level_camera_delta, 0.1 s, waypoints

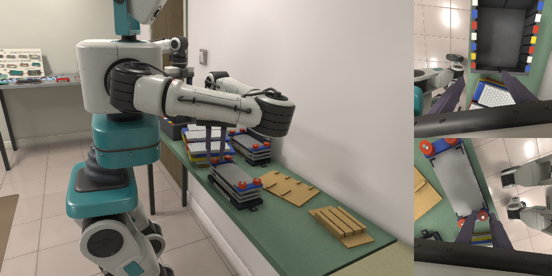R 37 411 852, -1 100 -1, -100 -1 6, 32. L -117 323 1230, 0 100 0, 77 0 64, 91. Base. Camera 500, 1 37 93, 100 -2 0

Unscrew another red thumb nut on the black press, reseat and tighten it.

R500502500501475500485 L499500500499501500500 B500500500
